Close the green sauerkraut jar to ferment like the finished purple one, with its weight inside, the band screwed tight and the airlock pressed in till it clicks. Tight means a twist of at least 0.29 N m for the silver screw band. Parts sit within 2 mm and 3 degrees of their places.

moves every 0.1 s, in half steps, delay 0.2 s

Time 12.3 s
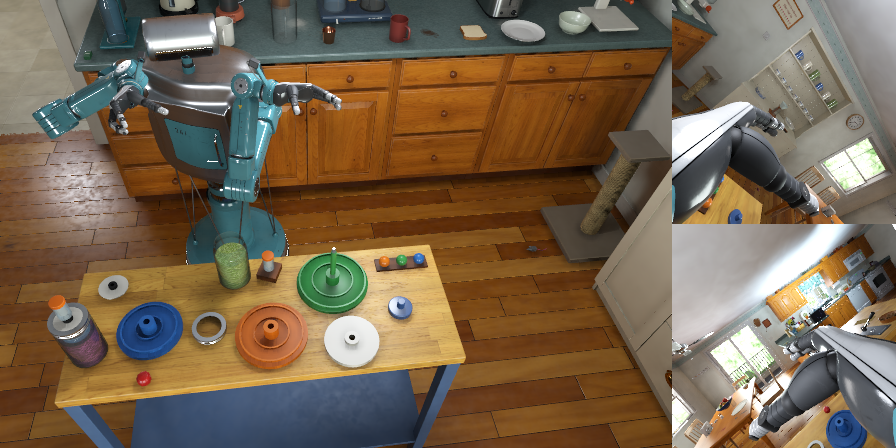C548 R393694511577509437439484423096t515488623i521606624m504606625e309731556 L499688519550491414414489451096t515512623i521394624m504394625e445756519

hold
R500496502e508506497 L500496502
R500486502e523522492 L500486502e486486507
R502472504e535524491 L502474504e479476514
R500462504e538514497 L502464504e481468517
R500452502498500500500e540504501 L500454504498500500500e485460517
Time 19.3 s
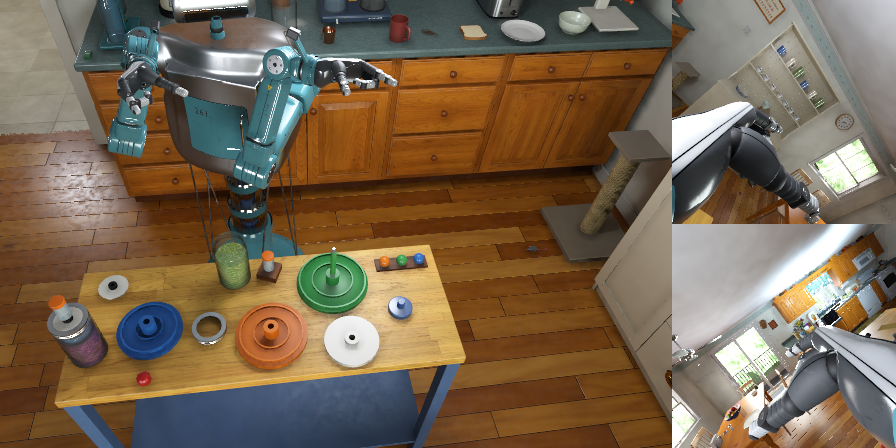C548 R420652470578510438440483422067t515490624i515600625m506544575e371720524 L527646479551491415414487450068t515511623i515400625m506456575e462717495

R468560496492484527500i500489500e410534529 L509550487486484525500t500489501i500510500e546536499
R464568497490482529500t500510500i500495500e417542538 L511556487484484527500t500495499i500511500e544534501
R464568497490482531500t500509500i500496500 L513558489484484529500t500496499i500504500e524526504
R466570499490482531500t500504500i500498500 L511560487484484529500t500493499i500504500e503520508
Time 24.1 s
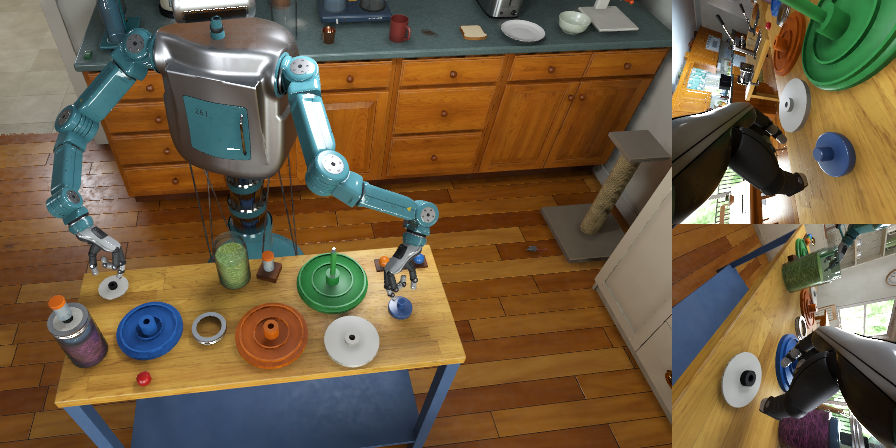C548 R354795467493586450599500486035t515512625i515581625m506544574e321739560 L560790453528587459583500556034t515487624i515420625m506456574e506719493

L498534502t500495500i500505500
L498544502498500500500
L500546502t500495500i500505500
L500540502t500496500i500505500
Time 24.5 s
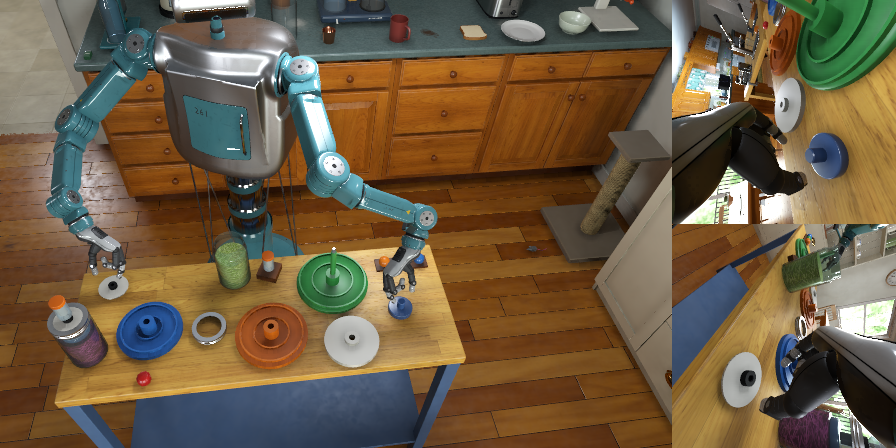C548 R354795467493586450599500486035t515512625i515581625m506544574e321739560 L560796453528587458583500556028t515483624i515423625m506456574e507722494

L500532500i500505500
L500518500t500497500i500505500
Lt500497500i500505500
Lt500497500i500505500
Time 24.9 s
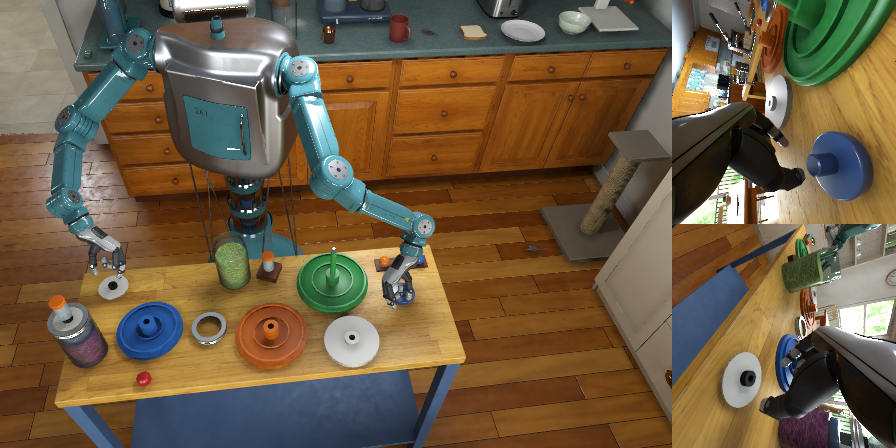C548 R354795467493586450599500486035t515512625i515581625m506544574e321739560 L560803454528586458583500556022t516480624i515429625m506456574e509726497

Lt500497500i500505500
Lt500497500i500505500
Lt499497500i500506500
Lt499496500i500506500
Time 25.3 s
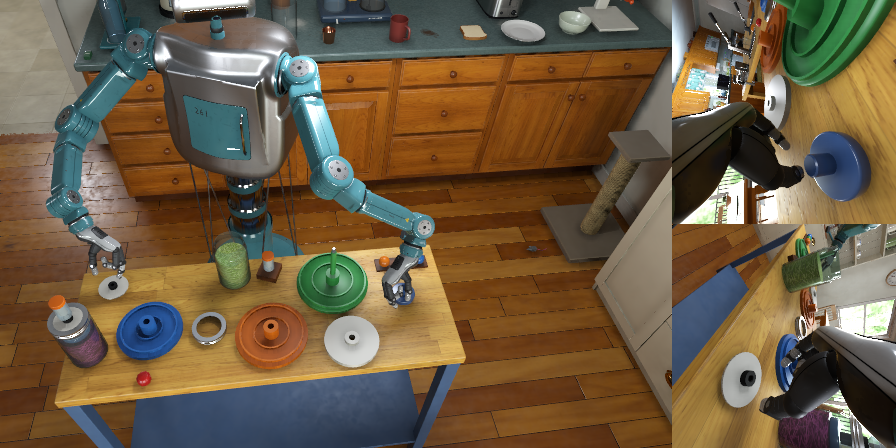C548 R354795467493586450599500486035t515512625i515581625m506544574e321739560 L560802454528586458583500556016t516476624i515435626m506456574e509726497

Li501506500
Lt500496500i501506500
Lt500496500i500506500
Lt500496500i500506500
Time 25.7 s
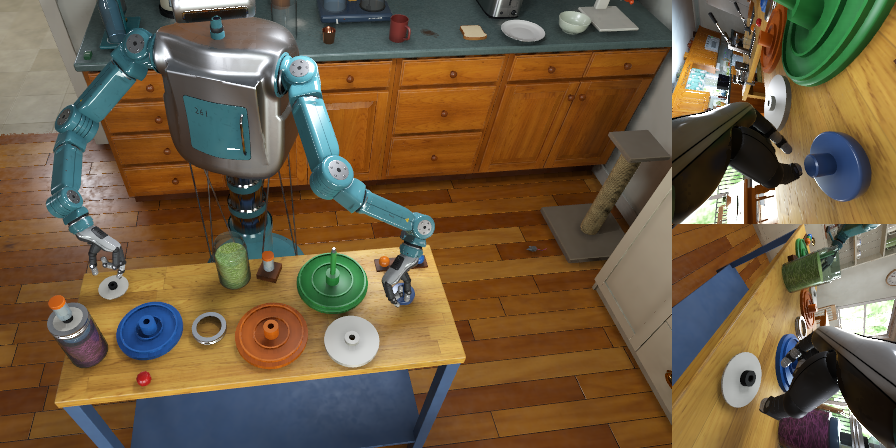C548 R354795467493586450599500486035t515512625i515581625m506544574e321739560 L560802454528586458583500556008t515472624i516442626m506456574e509726497

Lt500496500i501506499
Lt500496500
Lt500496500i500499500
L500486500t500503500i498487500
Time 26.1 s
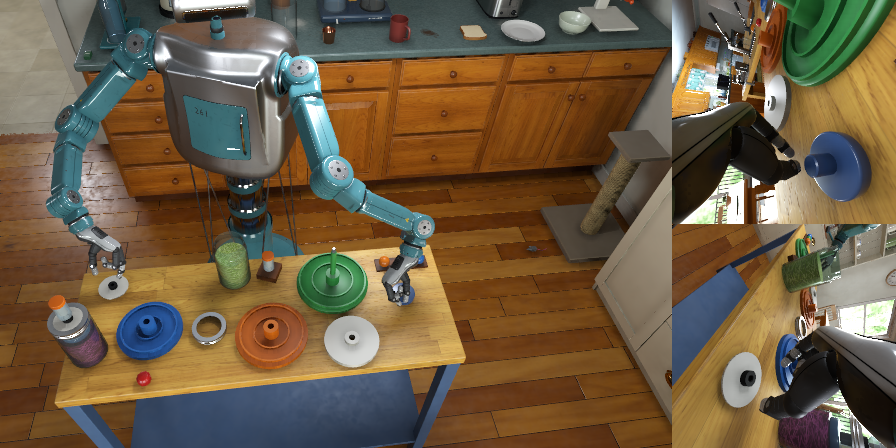C548 R354795467493586450599500486035t515512625i515581625m506544574e321739560 L560802454528586458583500556000t515467624i517449625m506456574e509726497

L500466502t500510500i498482500
L504452522500496500500t500515500i499479500
L512450549502492500500t500517500i500481500
L514460555502490502500
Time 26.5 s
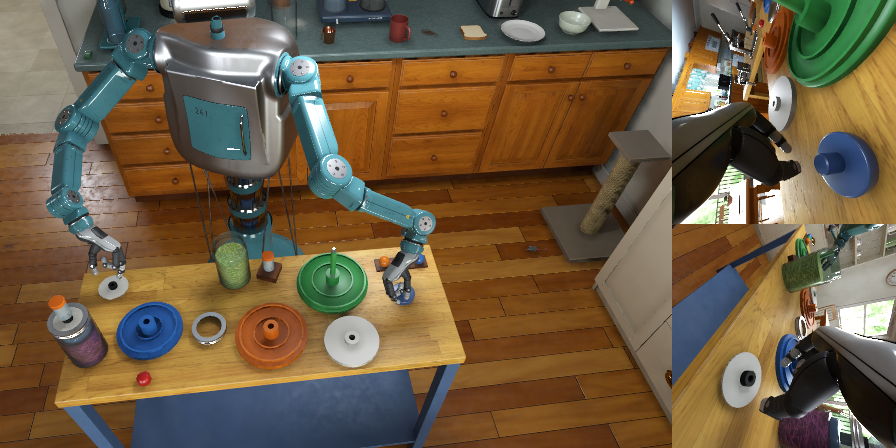C548 R354795467493586450599500486035t515512625i515581625m506544574e321739560 L561796456529586458582500557015t515475624i515432625m506456575e507722494

L513476545502492502500e506474494
L508490527e508478495
L503496512500498500500
hold
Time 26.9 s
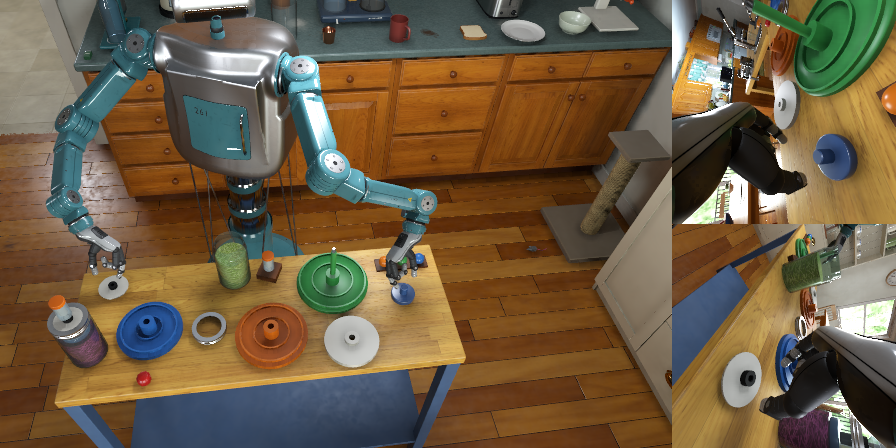C548 R354795467493586450599500486035t515512625i515581625m506544574e321739560 L563790465530587461579500561033t515486624i516420625m506456575e507717493

hold
hold
L500518500t500495500i499504500
L502534500t500494500
L502542500i500505500
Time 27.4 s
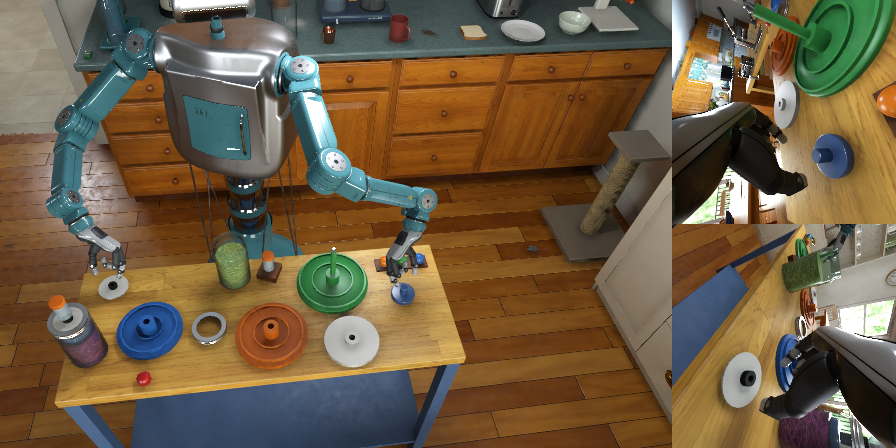C548 R354795467493586450599500486035t515512625i515581625m506544574e321739560 L563790465531587461579500562033t515487624i515420625m506456575e507718493

L500544500502500500500t500496500i500505500
L500540500t500496500i500505500
L500532500i500505500
L500516500t500496500i500505500
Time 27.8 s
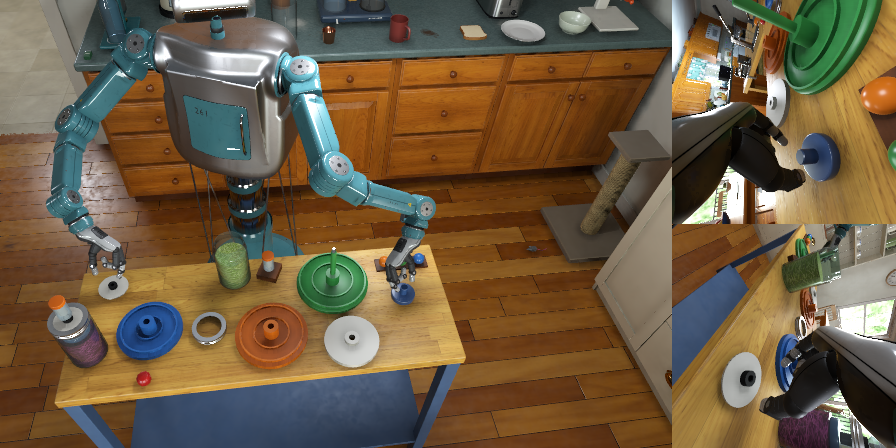C548 R354795467493586450599500486035t515512625i515581625m506544574e321739560 L563800465530587462579500562024t515481624i515426625m506456574e509723495

Lt500496500i500505500
L500500500t500496500i500505500
Lt500496500i500505500
Lt500496500i500505500
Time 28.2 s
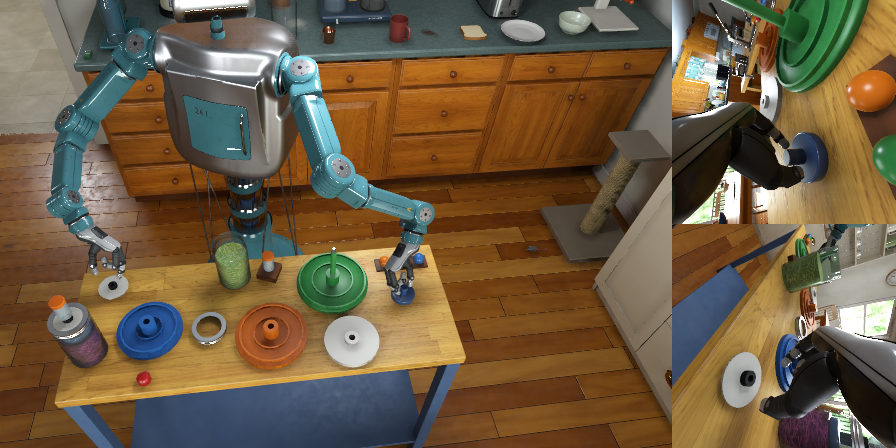C548 R354795467493586450599500486035t515512625i515581625m506544574e321739560 L563803466530587462579500562017t515476624i515432625m506456574e510724496

Lt500496500i500505500
Lt500496500i501505500
Lt500498500i500501500
Lt500496499i501505498m500500499
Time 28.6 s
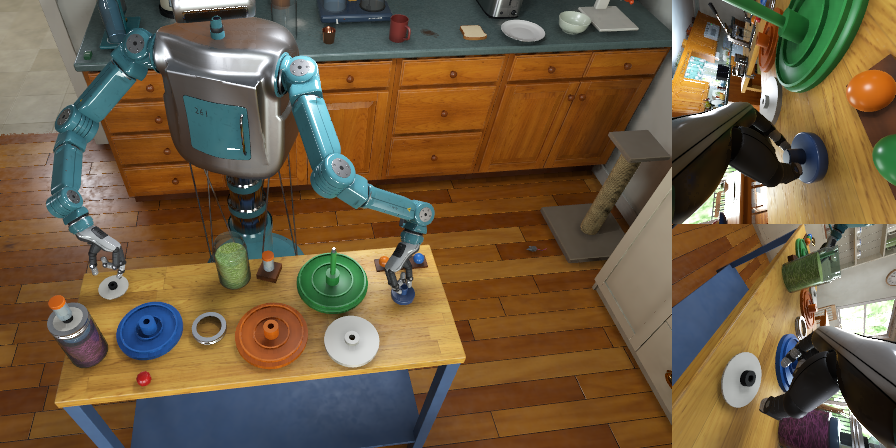C548 R354795467493586450599500486035t515512625i515581625m506544574e321739560 L563803466530587462579500562010t515472625i515438626m506456574e510724496

Lt500491497i501510496m500500497
Li501509497m500500498
Lt500498500i500502500m500501500
L500500500500502500500t500501501i500498501m500500502
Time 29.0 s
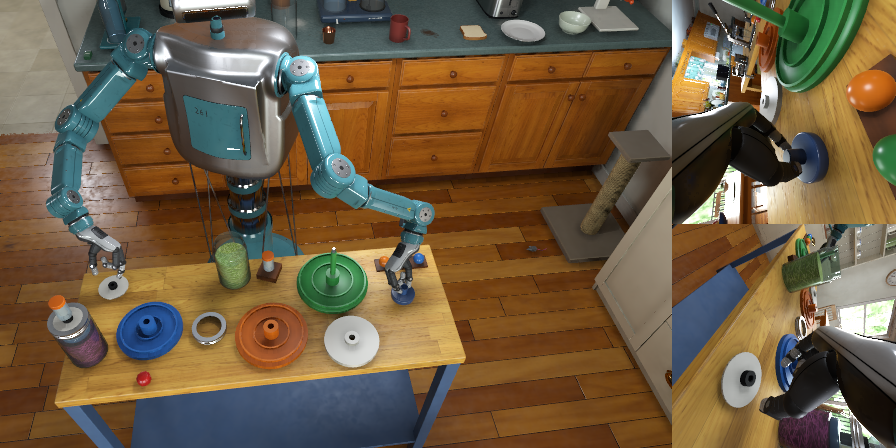C548 R354795467493586450599500486035t515512625i515581625m506544574e321739560 L563803465530587462579500562009t515471624i516439625m506456572e510724496

Lt500502501i500497501
L500500500500500500500t500502500i500497500
Lt500503500i500497500
L500496500t500505500i500492500
L500482500t500510500i500488500
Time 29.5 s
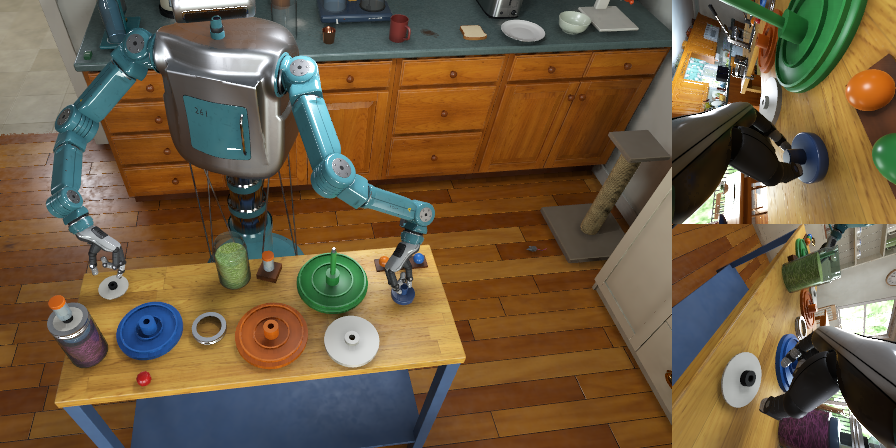C548 R354795467493586450599500486035t515512625i515581625m506544574e321739560 L563803466530587462579499561013t515474625i516436626m506456574e510724496

L500462498500498500500t500513500i500486500
L497440486500494500500t500509499
L496422474500490500500t500504499
L493418464500486500500
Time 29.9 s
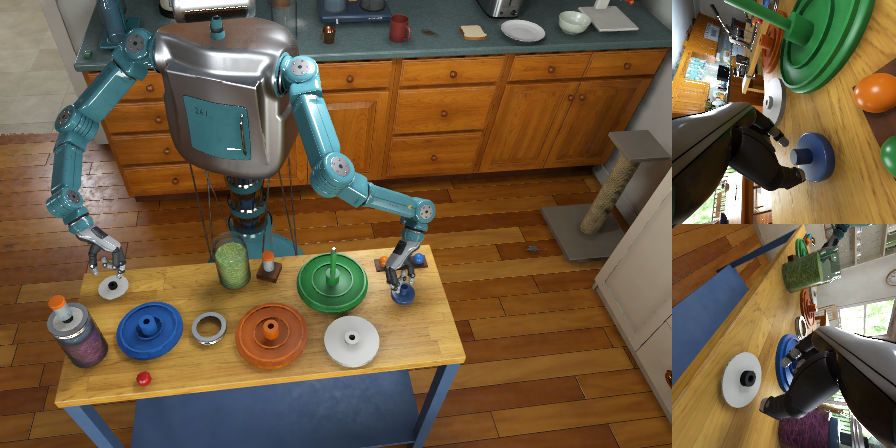C548 R354795467493586450599500486035t515512625i515581625m506544574e321739560 L563797465531587462578499562031t515485625i516422626m506456574e508719493

L493418456500484500500
L494420452500482500500
L495426456500482500500
L496442466500486500500e471468492
